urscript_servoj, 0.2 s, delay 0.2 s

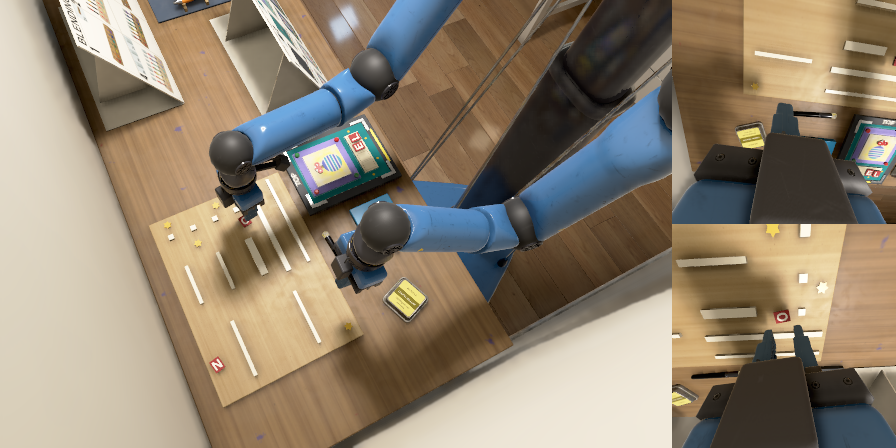R joints -11 30 70 0 -101 2, 604 -116 67, 0 0 -100, 15 -99 0, 28. L joints -12 10 113 -2 -111 9, 503 131 134, 21 -1 -98, -4 -100 0, 0. Torso joints 720. Base. Camera 686 328 1022, -23 -32 -92, -89 45 6
servoj([-0.1887, 0.5292, 1.2253, -0.0029, -1.7577, 0.0401]) # right
rq_move(179) # right
servoj([-0.2150, 0.1683, 1.9732, -0.0360, -1.9325, 0.1573]) # left
rq_move(255) # left
set_torso([0.720])
set_base([0.000, 0.000, 0.0000])

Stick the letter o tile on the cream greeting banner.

servoj([-0.1906, 0.5404, 1.2076, -0.0047, -1.7420, 0.0095]) # right
servoj([-0.2145, 0.1689, 1.9720, -0.0354, -1.9325, 0.1571]) # left
rq_move(254) # left
